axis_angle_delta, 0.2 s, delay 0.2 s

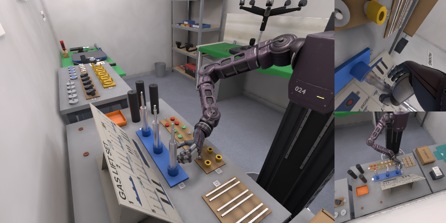R 555 -129 100, 94 -23 -24, 21 97 -8, 42, tips 13 12 104, 18 67 105, 3 66 105, -11 67 103, -23 69 92. Base. Camera 775 243 561, -37 -76 -54, -89 45 -2

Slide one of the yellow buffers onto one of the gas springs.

position: -2.8 0.6 1.3; gripper: 4.2; thumb: 0.0 0.0 0.0; index: 0.0 0.1 0.0; middle: 0.0 0.1 0.0; ring: 0.0 0.0 0.0; little: 0.0 0.0 0.1
base: 0.0 0.0 0.0
